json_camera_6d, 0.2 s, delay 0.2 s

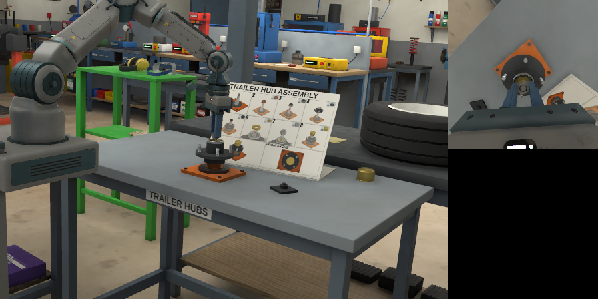R -26 -53 1725, -6 97 22, -35 -23 91, 23. Base. Camera 1290, 6 -97 -22
{"arm": {"position": [-0.026, -0.053, 1.725], "rotation": [-0.935, 0.023, -0.355, -0.351, -0.228, 0.908], "gripper": 0.023}, "base": [0.000, 0.000, 0.000]}

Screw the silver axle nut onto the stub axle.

{"arm": {"position": [-0.026, -0.053, 1.727], "rotation": [-0.935, 0.032, -0.353, -0.351, -0.229, 0.908], "gripper": 0.038}, "base": [0.000, 0.000, 0.000]}
